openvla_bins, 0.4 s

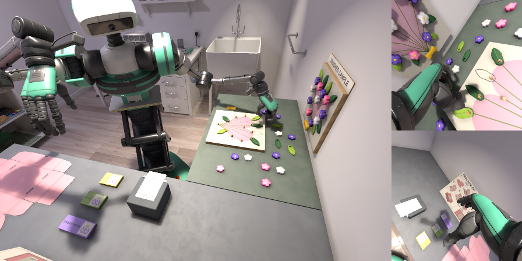R -360 -37 506, 7 76 65, 19 63 -75, 96, tips 15 -12 123, 21 106 124, 4 106 125, -13 107 122, -28 104 102. L 365 -60 964, -1 72 69, -72 -48 49, 18, tips 17 -23 107, 17 -70 108, 6 -43 74, -10 -40 66, -21 -39 60. Base. Camera 667, -7 -76 -65

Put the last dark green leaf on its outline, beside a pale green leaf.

128 128 128 128 128 128 255 128 128 128 128 128 128 128 128 128 128 128 128 128 128 128 145 161 91 125 83 91 49 128 128 128 128 128 128 128 128 128 128 128 128 128 128 128 128 128 128
